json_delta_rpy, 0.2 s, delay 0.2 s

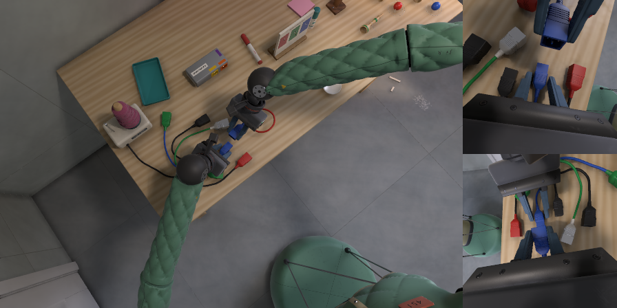R 779 93 86, -18 52 -84, 94 33 0, 28. L 759 150 21, 19 -57 -80, -94 -33 0, 32. Camera 547 239 1007, 19 -11 -98, -49 -87 0

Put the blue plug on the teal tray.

{"right": {"grip": 0.00}, "left": {"position": {"x": -1.3, "y": 0.9, "z": 2.3}, "grip": 0.38}}
